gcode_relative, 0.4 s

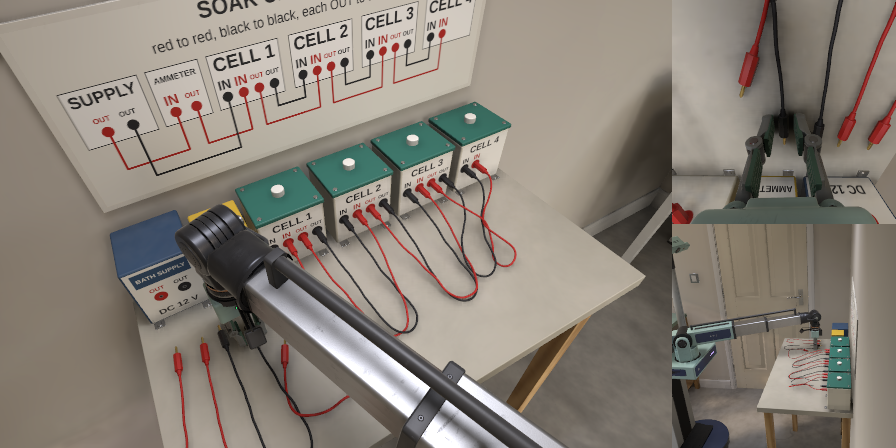R 837 301 18, -1 0 -100, -6 100 0, 25. Base. Camera 441 306 629, 64 -29 -72, -47 -88 -6

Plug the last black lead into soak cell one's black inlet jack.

G91 G1 X0.0 Y0.0 Z0.0 A0.0 B0.0 C0.0 S0.0
